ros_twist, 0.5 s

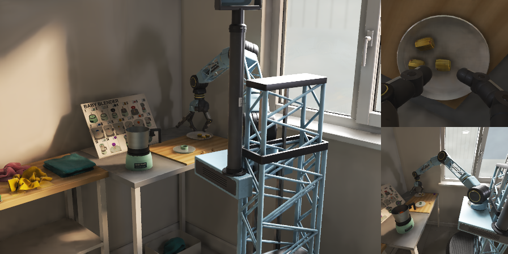R 850 -212 66, 0 0 -100, 72 69 0, 35, tips 0 -30 176, 30 125 157, 0 28 178, -30 125 157. Base. Camera -1301 1128 776, 83 -49 -27, -51 -86 0

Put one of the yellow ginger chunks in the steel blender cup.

twist: {linear: {x: 0.004, y: 0.001, z: -0.034}, angular: {x: 0.00, y: 0.00, z: -0.05}}
gripper: {position: 0.018}
thumb: {thumb_x: 0.000, thumb_y: 0.015, thumb_z: 0.000}
index: {index_x: 0.000, index_y: 0.000, index_z: 0.000}
middle: {middle_x: 0.000, middle_y: -0.017, middle_z: 0.000}
ring: {ring_x: 0.000, ring_y: 0.000, ring_z: 0.000}
cmd_vel: {linear: {x: 0.000, y: 0.000}, angular: {z: 0.000}}
